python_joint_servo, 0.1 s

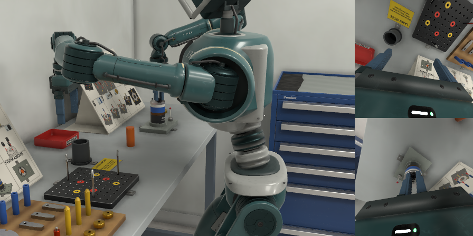R joints 32 113 -42 127 -79 72 -104, 280 -433 135, 1 0 -100, 81 59 0, 13. L joints 102 15 -94 82 -79 91 -113, 483 21 188, 0 0 -100, 0 100 0, 110. Torso joints 402. Base. Camera 28 1324 570, 10 -95 -28, -99 -10 1
right.servo_j([0.561, 1.977, -0.728, 2.224, -1.372, 1.262, -1.824])
right.gripper.move(0.013)
left.servo_j([1.773, 0.262, -1.634, 1.440, -1.376, 1.586, -1.967])
left.gripper.move(0.110)
torso.move(0.402)
base.move(0.000, 0.000, 0.000)

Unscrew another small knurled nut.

right.servo_j([0.585, 1.957, -0.733, 2.224, -1.385, 1.292, -2.299])
right.gripper.move(0.000)
left.servo_j([1.773, 0.263, -1.635, 1.440, -1.376, 1.585, -1.968])
